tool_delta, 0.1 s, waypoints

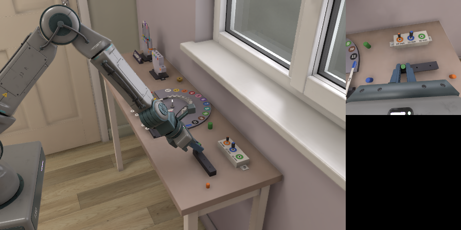R 67 727 901, 62 75 23, 33 1 -94, 14. Camera 772, -1 55 83, 100 3 0

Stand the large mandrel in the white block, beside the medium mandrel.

R533506476500500499497
